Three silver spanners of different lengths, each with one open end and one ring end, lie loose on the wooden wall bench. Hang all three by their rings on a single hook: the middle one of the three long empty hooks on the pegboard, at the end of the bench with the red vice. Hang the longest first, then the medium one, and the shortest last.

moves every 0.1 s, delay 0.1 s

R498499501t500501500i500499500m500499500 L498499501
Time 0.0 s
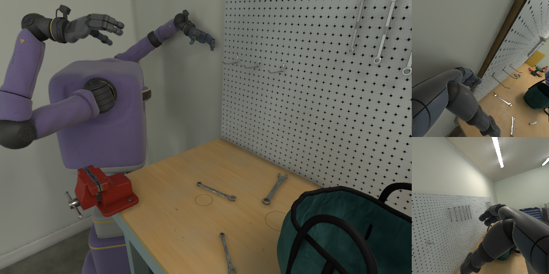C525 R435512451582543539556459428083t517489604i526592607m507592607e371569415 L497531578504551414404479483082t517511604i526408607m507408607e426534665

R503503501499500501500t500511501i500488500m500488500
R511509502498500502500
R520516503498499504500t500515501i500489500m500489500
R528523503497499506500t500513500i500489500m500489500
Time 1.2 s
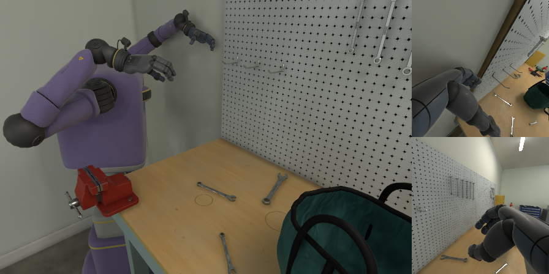C525 R471543454566568533568466435033t517515606i526564607m507564607e380566412 L497532578504551414404478483082t517511604i526408607m507408607e426534664

R539532504495500509500t500499500i500501500m500501500
R540532505495499509500
R540533505495499508500t500497501
R539532505495500508500
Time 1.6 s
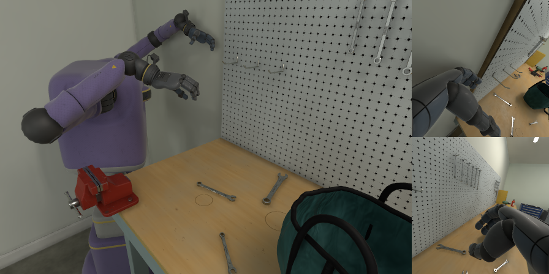C525 R488558455555578528573471438031t517517605i526563606m507563606e394562410 L497532578504551414404478483082t517511604i526408607m507408607e426534665

R538532504496500508500
R539533504496500509500
R539532505495499509500
R539532505495499508500
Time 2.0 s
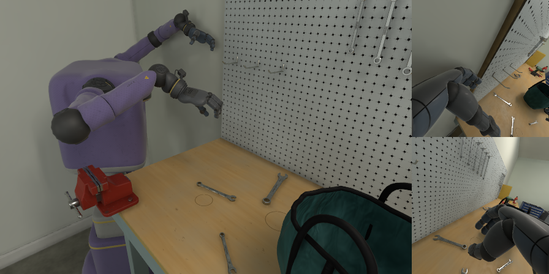C525 R506573457544587523577477440032t517516606i526564606m507564606e411563411 L497532578504551414404478483082t517511604i526408607m507408607e426534665

R539532504495500508500
R539533505495500508500
R539533505495499509500
R538532505495499509500
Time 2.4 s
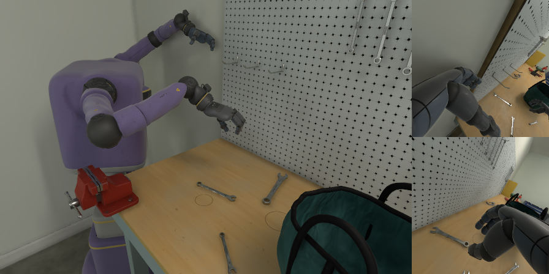C525 R523588458532593517580483442032t517516606i526564606m507564606e430569416 L497532578504551414404478483082t517511604i526408607m507408607e426534665

R539532505495500508500e539512524
R539532505495500508500
R539532504495499508500
R539533505495499508500
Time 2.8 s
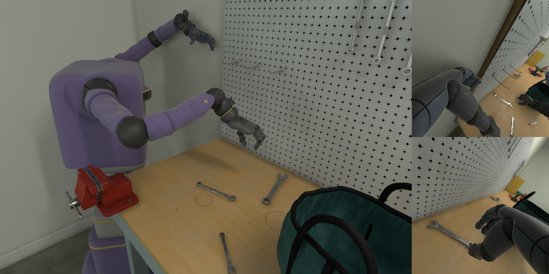C525 R540602460519598511582490444032t517516606i526564606m507564606e446574425 L497532578504551414404478483082t517511604i526408607m507408607e426533665

R537531504495499508500
R537530504496499508500
R533529504496500507500
R527529504496500505500
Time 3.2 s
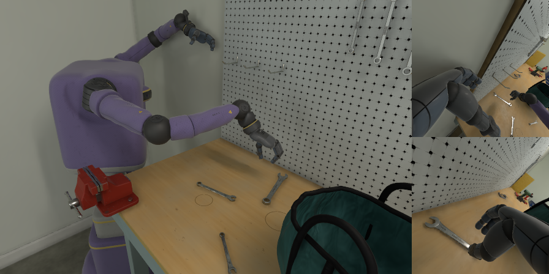C525 R557617461507600505584497446032t517516606i526564606m507564606e461579441 L497532578504551414404478483082t517511604i526408607m507408607e426533665

R522531503497500504500
R514533501498500503500
R507533500
R502529499
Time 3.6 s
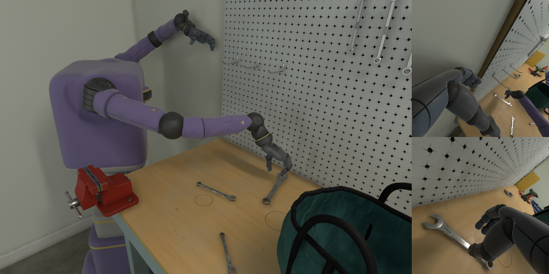C525 R566632462500600501584500446032t517516606i526564606m507564606e470582457 L497532579504551414404478483082t517511604i526408607m507408607e425533665

R500522500
R498511501
hold
R498498500
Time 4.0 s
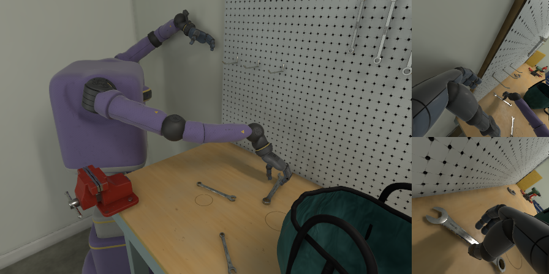C525 R566640462501600501584500446032t517516606i526564606m507564606e471586462 L497532578504551414404478483082t517511604i526408607m507408607e425533665

hold
R498498500
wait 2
R497497500
R496496500
hold
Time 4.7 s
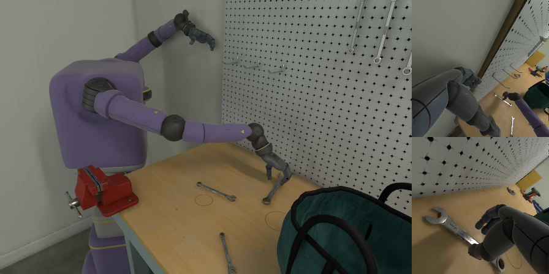C525 R566639462501600501584500446032t517516606i526564606m507564606e471586461 L497532579504551414404478483082t517511604i526408607m507408607e425533665

hold
hold
R498499501
R498501501
R498503500
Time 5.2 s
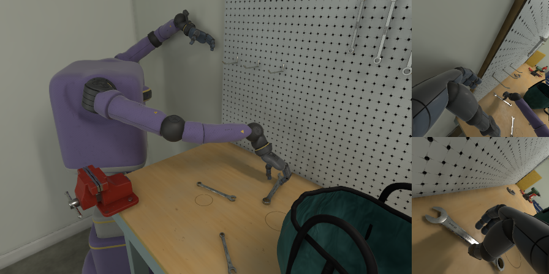C525 R566639462501600501584500446032t517516606i526564606m507564606e471586460 L497532578504551414404478483082t517511604i526408607m507408607e425533665

R499504500
R499504500
R498503500
R498503499
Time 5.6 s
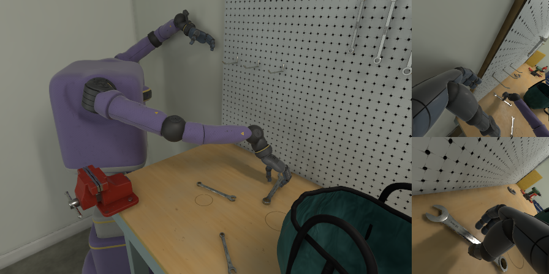C525 R566642462501600501584500446032t517516606i526564606m507564606e471587462 L497532578504551414404478483082t517511604i526408607m507408607e425533665

R498504500
R499504500
R499504500
R498503500
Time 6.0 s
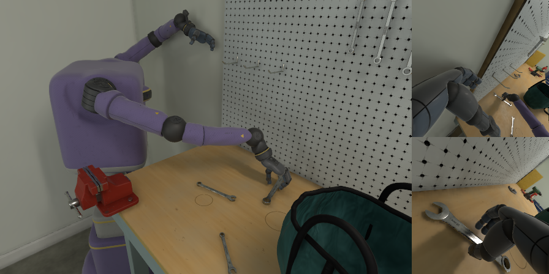C525 R566644462501600501584500446032t517516606i526564606m507564606e471588463 L497532578504551414404478483082t517511604i526408607m507408607e425533665

R497503500
R498503500
R498504501
R498504501
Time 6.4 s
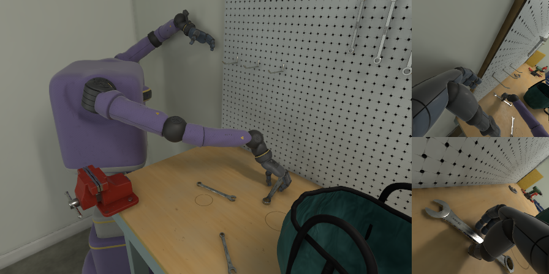C525 R566647461501600501584500446032t517516606i526564606m507564606e471589464 L497532578504551414404478483082t517511604i526408607m507408607e425533665

R498498500
R497498500
hold
hold
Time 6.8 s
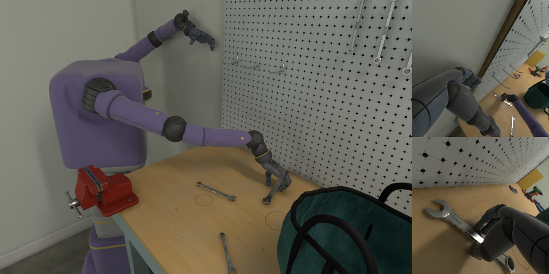C525 R566647462501600501584500446032t517516606i526564606m507564606e471589465 L497532579504551414404478483082t517511604i526408607m507408607e426534665

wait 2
R498497501t500501499
R498495501
R498494501
R497494500
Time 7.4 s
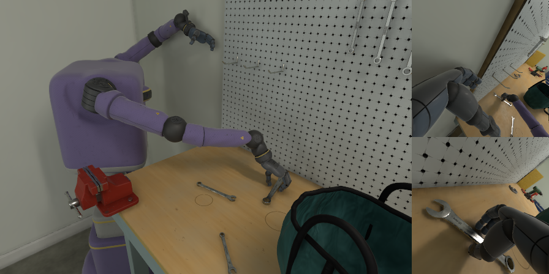C525 R566646462501600501584500446032t517517605i526564606m507564606e471589465 L497532578504551414404478483082t517511604i526408607m507408607e425533665

R497494500t500499500
R498494500
R498493500
R498493501
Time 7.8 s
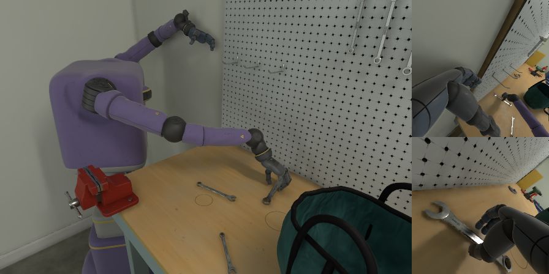C525 R566645462501600501584500446032t517517605i526564606m507564606e471588463 L497532578504551414404478483082t517511604i526408607m507408607e425533665

R498494500
R498495501
hold
hold
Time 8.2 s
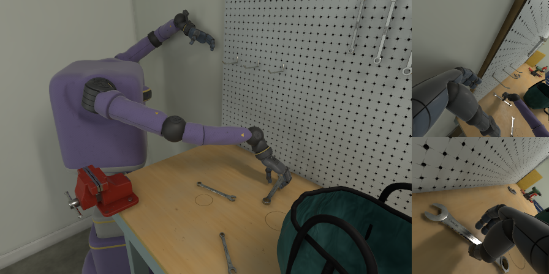C525 R566643462501600501584500446032t517516605i526564606m507564606e471588463 L497532578504551414404478483082t517511604i526408607m507408607e425533665

hold
R498500500
R498502500
R498503500
R498503500
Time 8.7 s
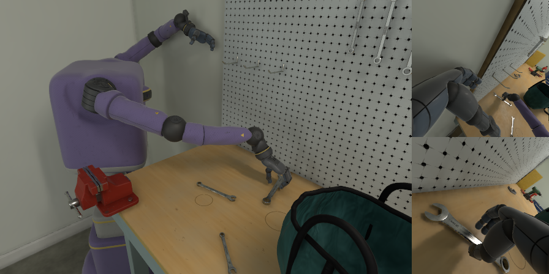C525 R566643462501600501584500446032t517516605i526564606m507564606e471588463 L497532578504551414404478483082t517511604i526408607m507408607e425533665

R498503501
R498504501
R498504501
R498504500
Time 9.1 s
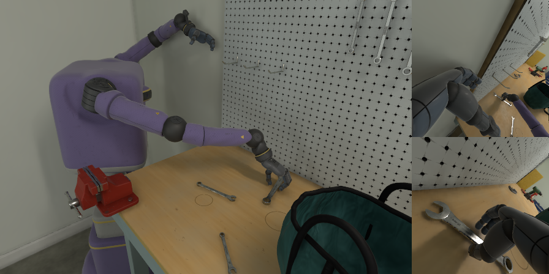C525 R567646462501600501584500446032t517516605i526564606m507564606e471589465 L497532578504551414404478483082t517511604i526408607m507408607e425533665

R497503500
R497503500
R497498500t500500501
hold
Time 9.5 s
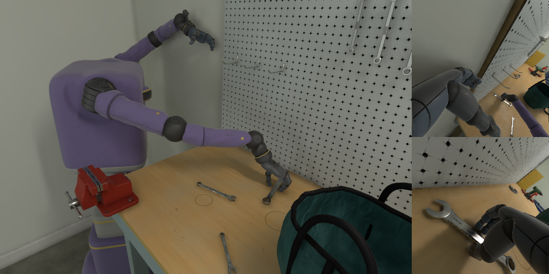C525 R567647462501600501584500446032t517516605i526564606m507564606e472589466 L496531579504551414404478483082t517511604i526408607m507408607e425533665

hold
hold
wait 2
R498497500
R498496500
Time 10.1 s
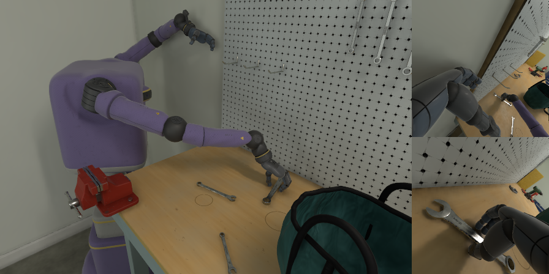C525 R567647462501600501584500446032t517516606i526564606m507564606e471589465 L497532579504551414404478483082t517511604i526408607m507408607e425533665

R498495500
R498494501
R498493501
R497493501
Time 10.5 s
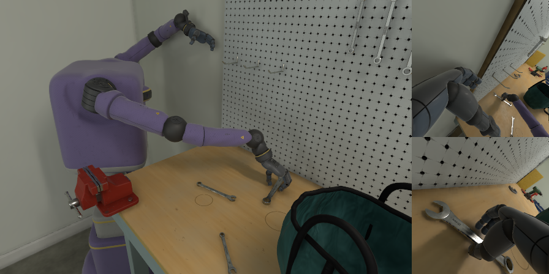C525 R567645462501600501584500446032t517516606i526564606m507564606e471589465 L497532578504551414404478483082t517511604i526408607m507408607e425533665

R497493500
R498494500
R498494500
hold
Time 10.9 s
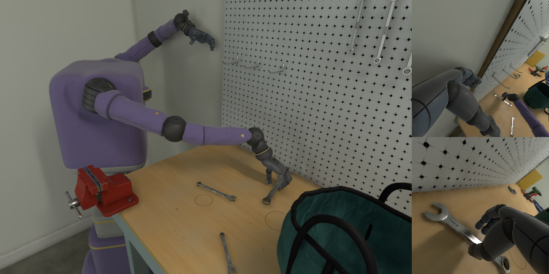C525 R567644462501600501584500446032t517516606i526564606m507564606e471588464 L497532578504551414404478483082t517511604i526408607m507408607e425533665

R498497500
hold
hold
hold
R493498494500502500500
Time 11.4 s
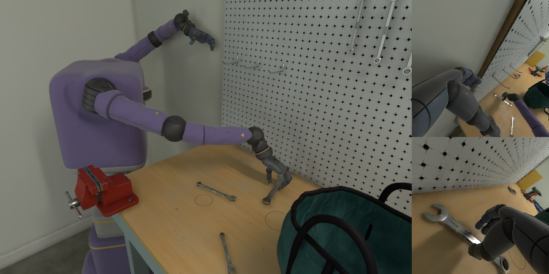C525 R567643462501600501584500446032t517516606i526564606m507564606e471588463 L497532579504551414404478483082t517511604i526408607m507408607e425533665

R488499486500504500500
R483500477500506500500
R481501474500507500500
R483501476500507500500
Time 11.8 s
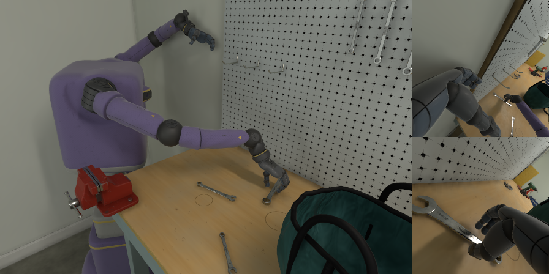C525 R562643454501600501580500440032t517516606i526564606m507564606e468589457 L497532578504551414404478483082t517511604i526408607m507408607e425533665

R487501483500506500500
R492499491
hold
hold
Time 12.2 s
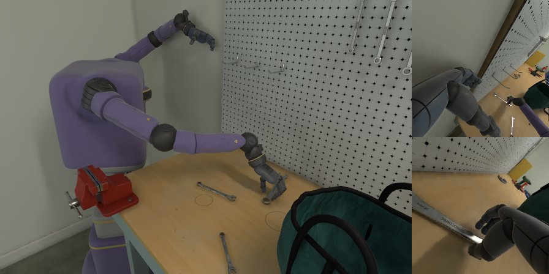C525 R558644448501600501576500435032t517516606i526564606m507564606e464590450 L497532578504551414404478483082t517511604i526408607m507408607e425533665

hold
R498499500
R497501498
R497502497
R497503498
R497503499
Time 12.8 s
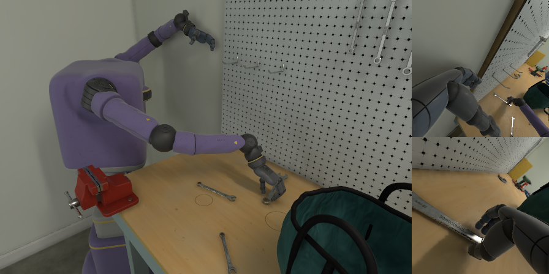C525 R557645447501600501576500435032t517516606i526564606m507564606e464590449 L497532578504551414404478483082t517511604i526408607m507408607e426533665

R497503499
R498503500
R498504500
R498498501
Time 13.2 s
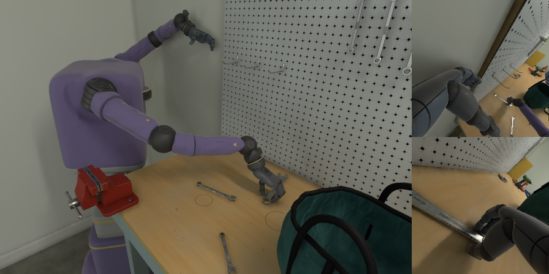C525 R557647447501600501576500435032t517516606i526564606m507564606e463591449 L497532578504551414404478483082t517511604i526408607m507408607e426533665

hold
R499498500
hold
hold
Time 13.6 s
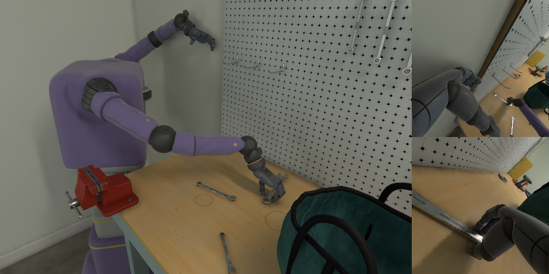C525 R557647447500600501576500435032t517516606i526564606m507564606e463591449 L497532578504551414404478483082t517511604i526408607m507408607e426534665

hold
Rt500506499i500495500m500495500
hold
hold
Rt500504500i500495500m500495500
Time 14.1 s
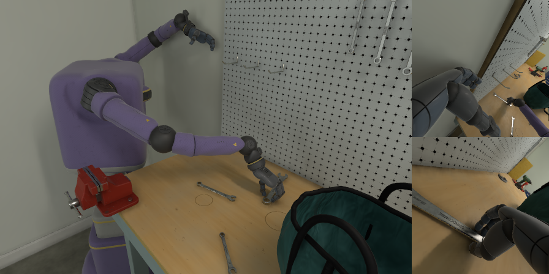C525 R557647447501600501576500435024t517521605i526560606m507560606e463591449 L497532578504551414404478483082t517511604i526408607m507408607e426533665

Ri500495500m500495500
Ri500495500m500495500
Rt500503500i500495500m500498500
Rt500498500i500495500m500501500
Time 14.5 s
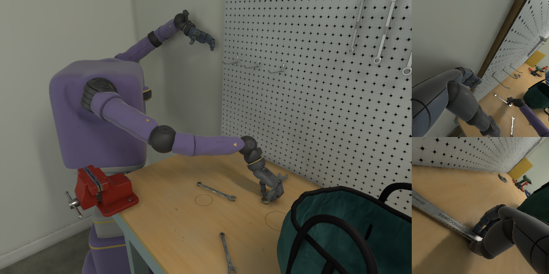C525 R557647447501600501576500435017t517523606i526555607m507555607e463591449 L497532578504551414404478483082t517511604i526408607m507408607e425533665

Ri500495500
Ri500495500
Ri500495500
Ri500495500
Ri500494500
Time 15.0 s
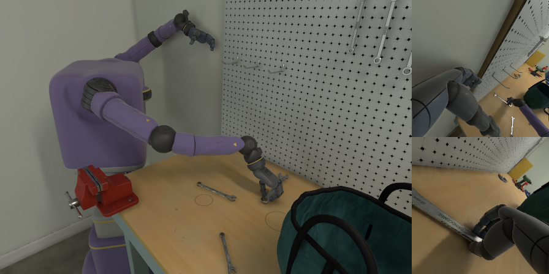C525 R557647447501600501576500435018t517521606i526554607m507554607e463591449 L497532578504551414404478483082t517511604i526408607m507408607e426533665

Rt500506499i500497499m500498499
Rt501516496i500490496m500495498
Rt502525492i500484492m500491496
Rt502525491i500483492m500491496
Rt502518494i500488495m500494498
Ri500489495
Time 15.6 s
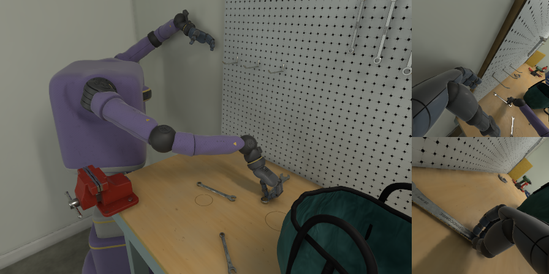C525 R557646447501600501576500435004t517530604i526549605m507549605e463591449 L496531579504551414404478483082t517511604i526408607m507408607e425533665

Rt501516494
Rt502517493i500488494m500495498
hold
R496502497t502518492i500487493
R492501490t502519492m500494498
R487501481
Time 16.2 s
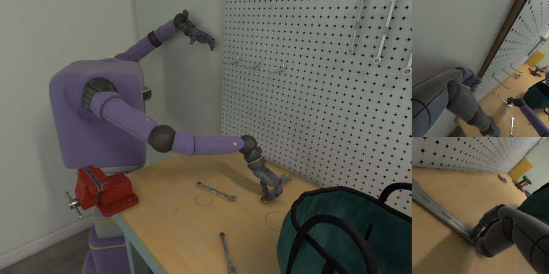C525 R557646447501600501576500435003t518530604i526548605m507548605e463591448 L497532579504551414404478483082t517511604i526408607m507408607e426534665

R483501475
R481501473
R481501474
R482501476
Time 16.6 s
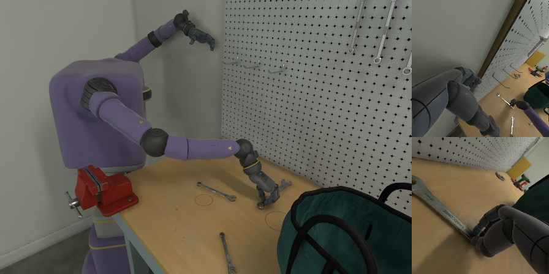C525 R551646438501600501576500435002t519530604i526548605m507548605e458590441 L497532579504551414404478483082t517511604i526408607m507408607e426534665

R485501480
R489501486
R494501492
hold
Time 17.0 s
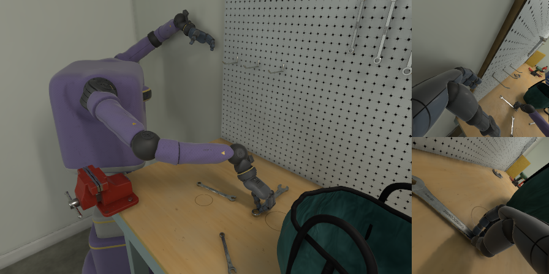C525 R546646430501600501576500435002t519530604i526548605m507548605e452590434 L497532579504551414404478483082t517511604i526408607m507408607e426534665

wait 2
Rt500517493i500489494m500496498
R498500500t499507498i500498498m500503500
R500500503499502500500t498492501i500511501m500509501
R504499508499504500500t498485502i500516502m500514502
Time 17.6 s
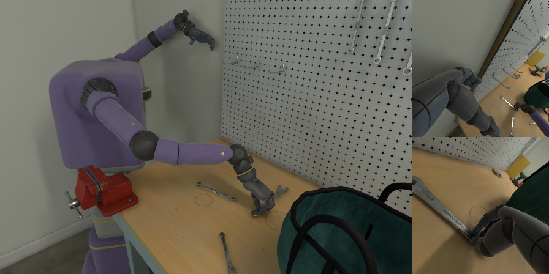C525 R546646429501600501576500435002t519531604i526548605m507548605e452590434 L497532579504551414404478483082t517511604i526408607m507408607e426534665

R510499515500505500500t498483502i500516502m500515502
R515498520500507500500t499487501i500509501
R517495524500508500500t500496500i500503500m500503500
R517495525500508500500
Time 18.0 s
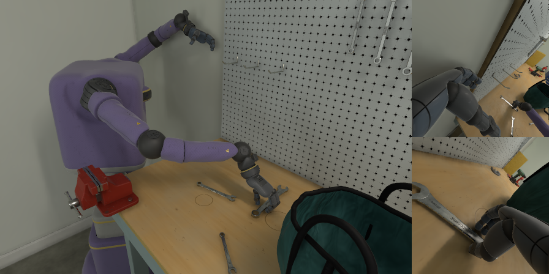C525 R550646435501600501571500430032t516516606i526564607m507564607e457591440 L497532578504551414404478483082t517511604i526408607m507408607e426534665

R514496521500507500500t501501500
R511497516500505499500t500501500
R505497508499503499500t500501500
hold
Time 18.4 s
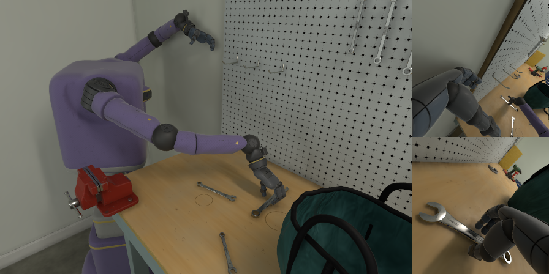C525 R557645443501600501563500423033t517516606i526564607m507564607e466591453 L497532579504551414404478483082t517511604i526408607m507408607e426533665

R498498500500500500500
hold
R498499501
hold
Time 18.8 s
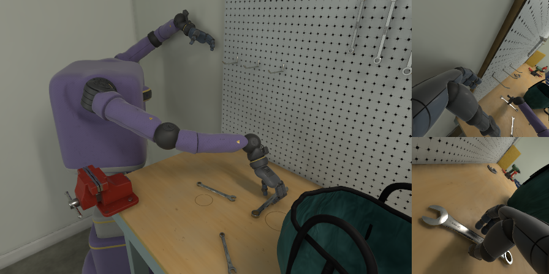C525 R558645444501600500563500422032t517516606i526564607m507564607e466590454 L497532578504551414404478483082t517511604i526408607m507408607e425533665

R500499502
R501499504
R502499505
R502499505
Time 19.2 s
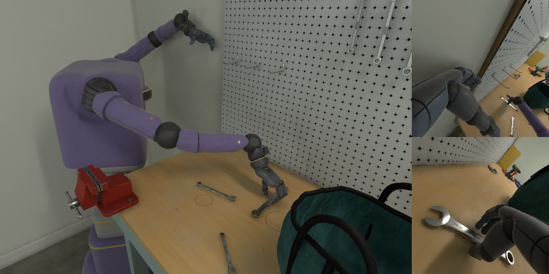C525 R558645445501600500563500422032t517516606i526564607m507564607e467590455 L497532578504551414404478483082t517511604i526408607m507408607e425533665

R502499504
R502499504
R502500504500499500500
R501502503
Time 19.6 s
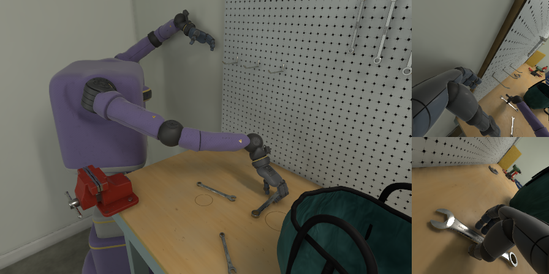C525 R560646447501600501563500422032t517516606i526564607m507564607e469590459 L497532578504551414404478483082t517511604i526408607m507408607e426533665

R499503502
R498504501
R498498500
hold
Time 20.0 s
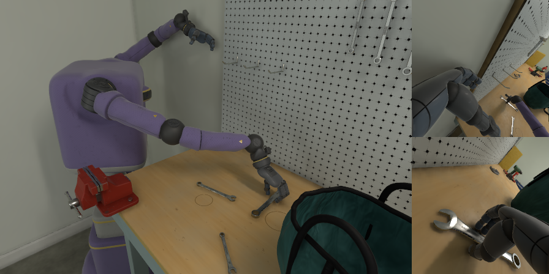C525 R561647447501600501563500423032t516516606i526564607m507564607e470590461 L496531579504551414404479483082t517511604i526408607m507408607e426533665

R498498500
hold
hold
hold
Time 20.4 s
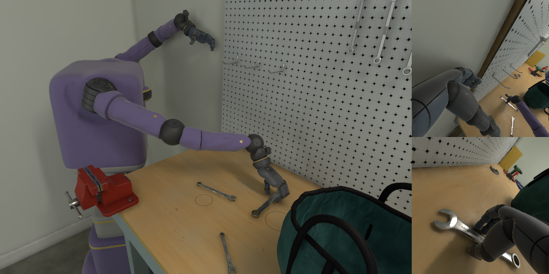C525 R561647447501600501563500423032t516516606i526564607m507564607e470590461 L497532578504551414404478483082t517511604i526408607m507408607e426534665

R498497500
R498495500
R498494501
R498494501
R498494501
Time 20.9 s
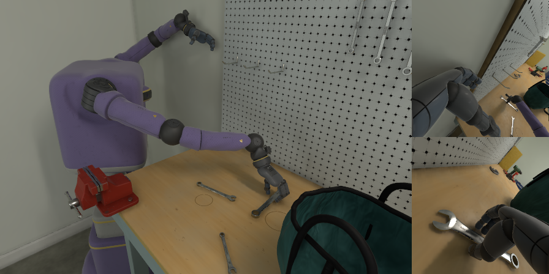C525 R561646447501600500563500423032t516516606i526564607m507564607e470590460 L497532578504551414404478483082t517511604i526408607m507408607e425533665

R497494500
R497493500
R498494501
R498494501
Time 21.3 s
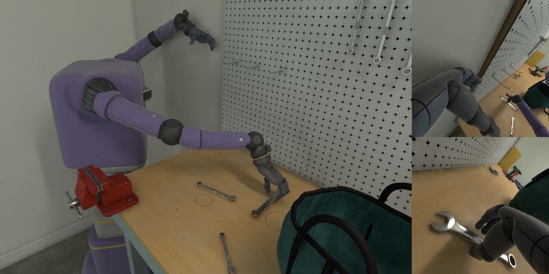C525 R561644447501600500563500423032t516516606i526564607m507564607e469589459 L497532578504551414404478483082t517511604i526408607m507408607e425533665

R498495501
hold
hold
hold
